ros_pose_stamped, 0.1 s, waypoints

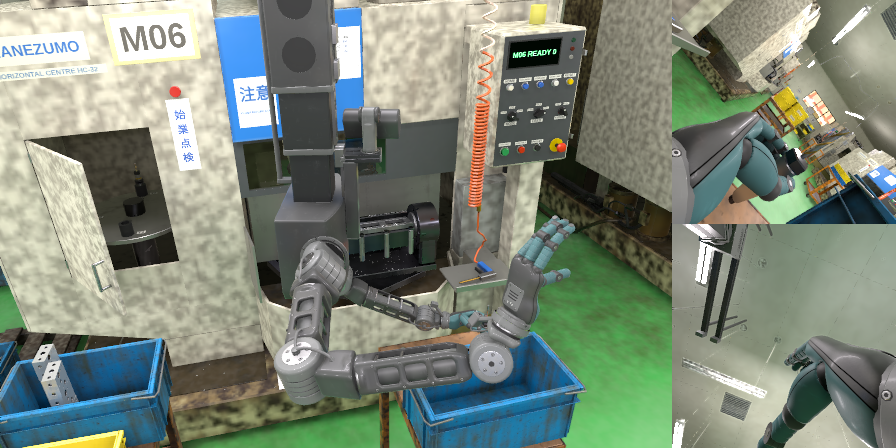R 509 -521 1583, 81 49 33, -29 -16 94, 96, tips 15 -12 123, 21 106 124, 4 106 125, -13 107 122. L 551 143 876, 71 -70 -1, -70 -71 1, 21, tips 13 -30 124, 22 -65 125, 5 -66 125, -10 -41 60. Base. Camera 224 -1305 2039, -11 88 -46, 99 10 -5
right_pose: {position: {x: 0.5088, y: -0.5214, z: 1.5827}, orientation: {x: 0.278, y: 0.507, z: 0.707, w: 0.406}}
right_gripper: {position: 0.0960}
right_thumb: {thumb_x: 0.0149, thumb_y: -0.0120, thumb_z: 0.1231}
right_index: {index_x: 0.0211, index_y: 0.1057, index_z: 0.1242}
right_middle: {middle_x: 0.0040, middle_y: 0.1064, middle_z: 0.1253}
right_ring: {ring_x: -0.0125, ring_y: 0.1067, ring_z: 0.1216}
left_pose: {position: {x: 0.5510, y: 0.1434, z: 0.8761}, orientation: {x: 0.658, y: -0.269, z: 0.649, w: 0.270}}
left_gripper: {position: 0.0206}
left_thumb: {thumb_x: 0.0127, thumb_y: -0.0296, thumb_z: 0.1237}
left_index: {index_x: 0.0225, index_y: -0.0647, index_z: 0.1254}
left_middle: {middle_x: 0.0053, middle_y: -0.0659, middle_z: 0.1253}
left_ring: {ring_x: -0.0101, ring_y: -0.0406, ring_z: 0.0600}
base: {forward: 0.0000, left: 0.0000, turn_left: 0.000}

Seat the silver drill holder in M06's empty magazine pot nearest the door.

right_pose: {position: {x: 0.5087, y: -0.5212, z: 1.5824}, orientation: {x: 0.279, y: 0.510, z: 0.705, w: 0.406}}
right_index: {index_x: 0.0211, index_y: 0.1056, index_z: 0.1243}
right_ring: {ring_x: -0.0126, ring_y: 0.1067, ring_z: 0.1216}
left_pose: {position: {x: 0.5090, y: 0.1325, z: 0.9187}, orientation: {x: 0.657, y: -0.270, z: 0.650, w: 0.270}}
left_gripper: {position: 0.0059}
left_thumb: {thumb_x: 0.0194, thumb_y: -0.0601, thumb_z: 0.1112}
left_index: {index_x: 0.0214, index_y: -0.0472, index_z: 0.1194}
left_middle: {middle_x: 0.0056, middle_y: -0.0494, middle_z: 0.1178}
left_ring: {ring_x: -0.0101, ring_y: -0.0417, ring_z: 0.0573}
base: {forward: -0.0004, left: -0.0002, turn_left: 0.000}
